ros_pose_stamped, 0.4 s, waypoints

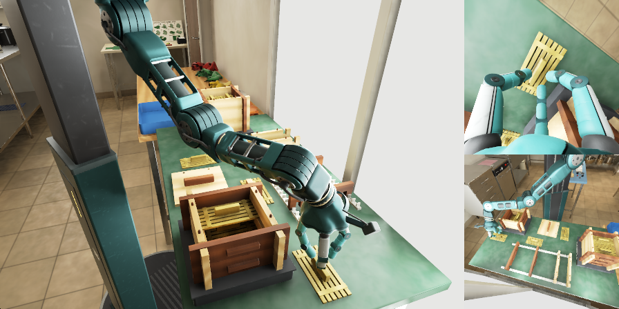R 153 -590 59, -5 -11 -99, -90 44 0, 26, tips 0 -28 152, 15 9 152, -16 9 152. Base. Camera -263 -769 562, 58 64 -50, 73 -68 -2
pose: {position: {x: 0.1528, y: -0.5899, z: 0.0586}, orientation: {x: 0.528, y: -0.847, z: 0.032, w: 0.052}}
gripper: {position: 0.0259}
thumb: {thumb_x: 0.0000, thumb_y: -0.0277, thumb_z: 0.1524}
index: {index_x: 0.0154, index_y: 0.0089, index_z: 0.1521}
middle: {middle_x: -0.0158, middle_y: 0.0091, middle_z: 0.1522}
base: {forward: 0.0000, left: 0.0000, turn_left: 0.000}

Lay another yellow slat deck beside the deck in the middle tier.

pose: {position: {x: 0.1522, y: -0.5887, z: 0.0250}, orientation: {x: 0.525, y: -0.849, z: 0.031, w: 0.051}}
gripper: {position: 0.0258}
thumb: {thumb_x: 0.0000, thumb_y: -0.0272, thumb_z: 0.1524}
index: {index_x: 0.0154, index_y: 0.0085, index_z: 0.1521}
middle: {middle_x: -0.0164, middle_y: 0.0093, middle_z: 0.1517}
base: {forward: -0.0002, left: 0.0000, turn_left: 0.000}
